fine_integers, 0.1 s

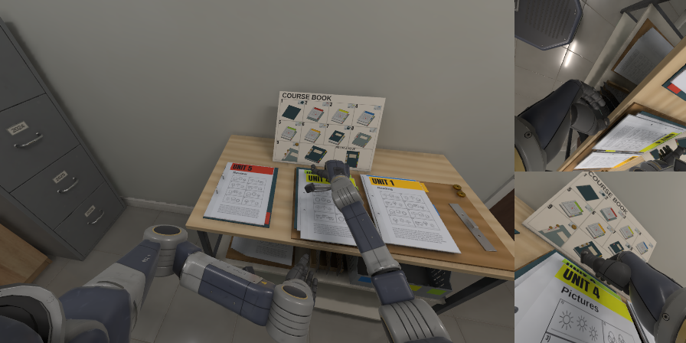R 758 -144 40, 58 -1 -82, 82 5 58, 0, tips 75 71 88, 21 67 125, 4 67 126, -12 66 122, -27 68 109. L 387 -59 34, 91 -32 -26, 25 -9 96, 25, tips 15 -27 125, 21 -67 125, 4 -67 125, -12 -68 122, -28 -71 110. Base. Camera 116 15 593, 73 14 -66, 19 -98 0
75763,-14420,4026,18168,19042,5637,0,7499,7082,8833,2083,6717,12545,445,6712,12561,-1232,6558,12172,-2655,6838,10907,38710,-5914,3403,15722,11142,8535,2512,1473,-2679,12463,2083,-6682,12547,398,-6700,12527,-1246,-6792,12179,-2788,-7054,10958,0,0,0

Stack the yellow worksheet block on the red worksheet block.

75696,-14457,3706,18172,19038,5637,0,7456,7016,8883,2082,6712,12546,442,6730,12568,-1234,6481,12176,-2497,6843,10933,38720,-5915,3395,15724,11142,8532,2521,1483,-2646,12469,2060,-6681,12531,399,-6718,12534,-1248,-6787,12182,-2780,-7039,10957,0,16,4
